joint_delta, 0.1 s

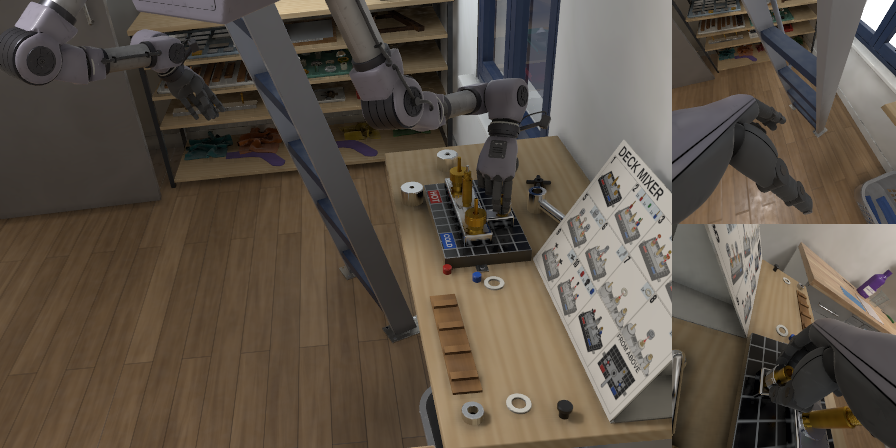R joints 6 15 70 1 -111 157, 301 -452 87, 1 0 -100, -96 -29 0, 27, tips 15 25 124, 22 67 125, 5 67 125, -12 43 56, -28 40 51. L joints -61 5 139 3 -49 58, 158 251 219, 9 -53 -84, -70 -63 32, 96, tips 15 12 123, 26 -105 124, 5 -106 125, -16 -106 122, -40 -102 103. Torso joints 734. Base. Camera -828 -941 867, 63 54 -56, 60 -80 -10

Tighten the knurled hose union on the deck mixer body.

R474483525421535389501t500500500i500500500m500501500r500500500l500499500 L499502500500501502500 B500500500
